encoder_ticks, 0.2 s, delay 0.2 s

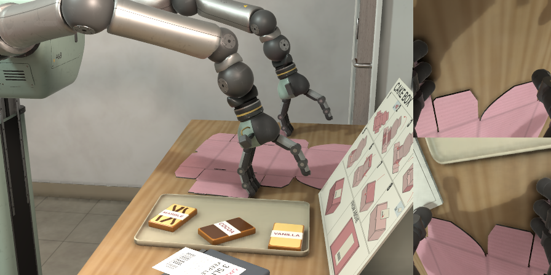R joints 109 34 -127 77 -53 1 -37, 734 -305 43, 40 -7 -91, -90 12 -41, 106, tips 0 -63 145, 23 61 146, 0 61 147, -23 61 147. L joints 100 13 -117 53 -55 8 -53, 793 145 42, 41 -5 -91, 90 -14 41, 105, tips 0 62 145, 23 -61 147, 0 -60 147, -23 -59 147. Torso joints 682. Base. Camera 793 -1486 508, -17 94 -30, 98 17 -2
3284,2431,607,2919,1446,2064,1622,106,0,-63,145,23,61,146,0,61,147,-23,61,147,3181,2198,714,2652,1425,2137,1447,105,0,62,145,23,-61,147,0,-60,147,-23,-59,147,682,0,0,2048

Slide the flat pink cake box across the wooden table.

3283,2482,655,3034,1410,1996,1640,106,0,-63,145,23,62,147,0,62,147,-23,62,147,3219,2310,717,2877,1419,2048,1542,106,0,62,144,23,-61,146,0,-61,146,-23,-63,146,682,0,0,2048
